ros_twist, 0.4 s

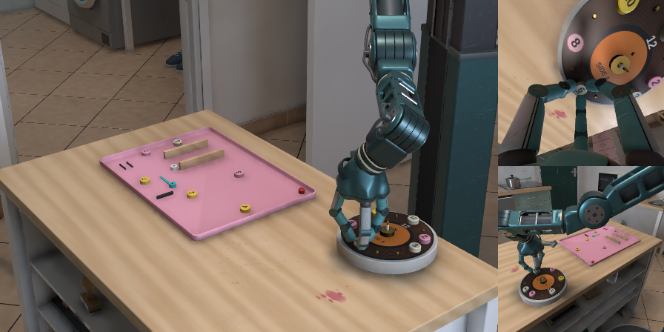R 264 488 51, 0 0 -100, -78 63 0, 19, tips 0 -18 152, 15 9 152, -15 9 152. Base. Camera 684 1746 860, -15 -88 -45, -98 18 -2

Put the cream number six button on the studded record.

twist: {linear: {x: 0.000, y: 0.000, z: -0.014}, angular: {x: 0.00, y: 0.00, z: 0.01}}
gripper: {position: 0.004}
thumb: {thumb_x: 0.000, thumb_y: 0.000, thumb_z: 0.000}
index: {index_x: 0.000, index_y: 0.000, index_z: 0.000}
middle: {middle_x: 0.000, middle_y: 0.000, middle_z: 0.000}
cmd_vel: {linear: {x: 0.000, y: 0.000}, angular: {z: 0.000}}
